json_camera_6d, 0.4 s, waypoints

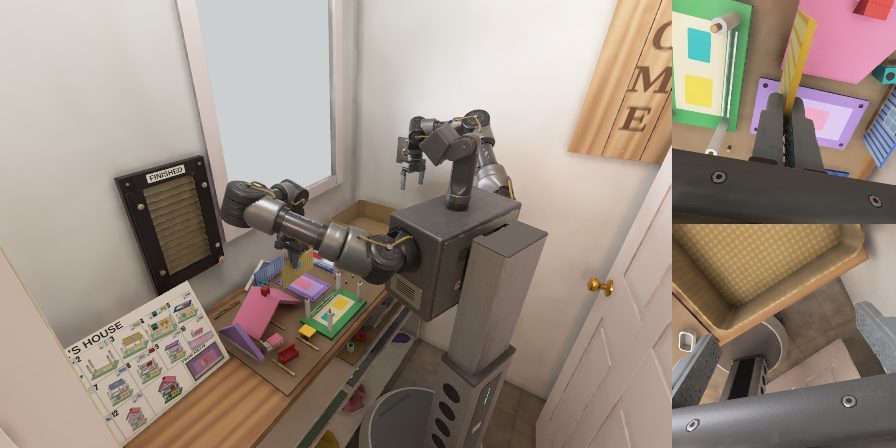R 365 -190 1558, 1 88 48, 82 -28 49, 110. L -154 148 1186, 0 88 48, -81 -29 51, 4. Base. Camera 924, -1 -88 -48
{"right": {"position": [0.365, -0.190, 1.558], "rotation": [-0.567, -0.388, 0.726, 0.824, -0.279, 0.493], "gripper": 0.110}, "left": {"position": [-0.154, 0.148, 1.186], "rotation": [-0.587, 0.389, -0.710, -0.809, -0.286, 0.513], "gripper": 0.004}, "base": [0.000, 0.000, 0.000]}

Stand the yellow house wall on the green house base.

{"right": {"position": [0.366, -0.190, 1.558], "rotation": [-0.567, -0.389, 0.726, 0.824, -0.279, 0.494], "gripper": 0.110}, "left": {"position": [-0.080, 0.192, 1.217], "rotation": [-0.587, 0.392, -0.708, -0.809, -0.277, 0.518], "gripper": 0.000}, "base": [0.000, 0.000, 0.000]}
